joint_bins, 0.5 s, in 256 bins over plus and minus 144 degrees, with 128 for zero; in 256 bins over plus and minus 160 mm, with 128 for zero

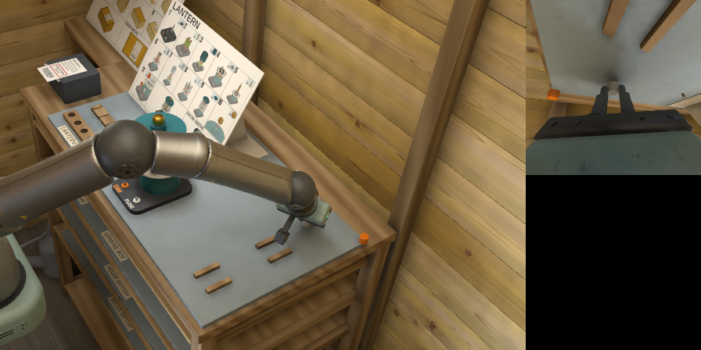R joints 38 49 19 75 20 40 110, 708 -225 42, 48 26 -84, -48 88 0, 20. Torso joints 517. Camera -62 -975 1100, 48 58 -66, 81 -58 8

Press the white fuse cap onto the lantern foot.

133 119 132 142 130 125 125 0 127
